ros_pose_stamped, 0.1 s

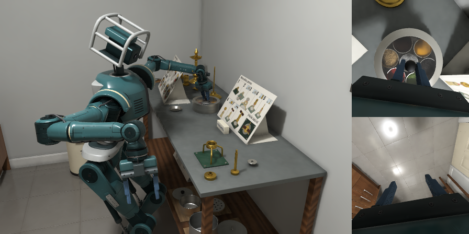R 300 -609 1002, 18 -28 -94, 94 34 7, 76. L 385 650 885, 19 24 -95, 82 -57 1, 27. Base. Camera 545 -1384 1621, -16 90 -40, 98 18 0
right_pose: {position: {x: 0.3004, y: -0.6087, z: 1.0020}, orientation: {x: 0.569, y: 0.805, z: -0.065, w: 0.156}}
right_gripper: {position: 0.0760}
left_pose: {position: {x: 0.3849, y: 0.6499, z: 0.8855}, orientation: {x: -0.876, y: -0.457, z: -0.140, w: 0.066}}
left_gripper: {position: 0.0272}
base: {forward: 0.0000, left: 0.0000, turn_left: 0.000}

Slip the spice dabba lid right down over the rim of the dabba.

right_pose: {position: {x: 0.3003, y: -0.6089, z: 1.0019}, orientation: {x: 0.569, y: 0.805, z: -0.065, w: 0.156}}
left_pose: {position: {x: 0.3849, y: 0.6499, z: 0.8824}, orientation: {x: -0.876, y: -0.457, z: -0.141, w: 0.066}}
left_gripper: {position: 0.0183}
base: {forward: 0.0000, left: 0.0001, turn_left: 0.000}
